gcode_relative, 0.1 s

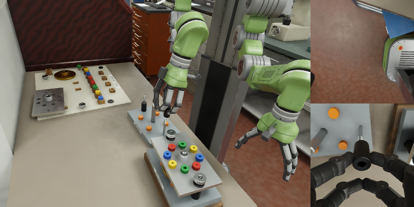R 508 177 140, 24 -8 -97, 31 95 0, 15, tips 19 -16 146, 18 16 147, -18 5 142, -18 -6 142. L 358 468 72, 0 0 -100, 0 -100 0, 126, tips 18 74 147, 18 -74 147, -18 -74 147, -18 74 147. Base. Camera 914 590 520, -57 -63 -53, -77 64 7

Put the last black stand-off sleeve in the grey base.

T1 G91 G1 X-0.2 Y-0.1 Z-0.6 A0.0 B0.0 C0.0 S0.6
T1 M100 (index) 0.0 0.0 1.0
